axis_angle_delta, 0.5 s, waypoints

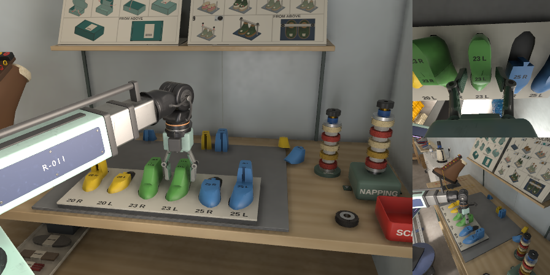R 598 79 62, 0 -1 -100, 60 -80 0, 59. Base. Camera 38 -641 532, 63 68 -37, 73 -68 -2

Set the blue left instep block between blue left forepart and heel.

position: 2.7 -0.7 4.8; rotation: 0.33 -0.94 0.09 0.1
base: 0.0 0.0 0.0
